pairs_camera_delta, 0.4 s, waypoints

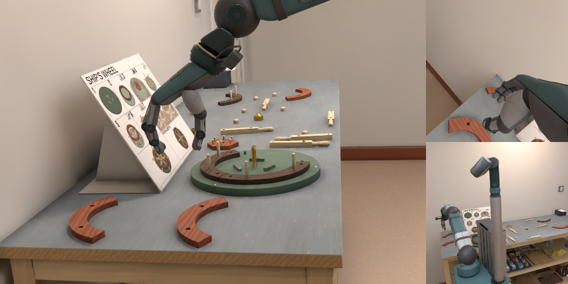R -59 3 978, 7 96 25, -100 5 8, 46, tips 15 16 124, 24 77 126, 7 77 125. Base. Camera 417, -7 -97 -25

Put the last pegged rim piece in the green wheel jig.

position x=+0 y=+0 z=+0 rotation rx=-0.1 ry=+0.0 rz=+0.0 thumb thumb_x=+0 thumb_y=-1 thumb_z=+0 index index_x=+0 index_y=+0 index_z=+0 middle middle_x=+0 middle_y=+0 middle_z=+0 | base forward=-88 left=+0 turn_left=+0.0
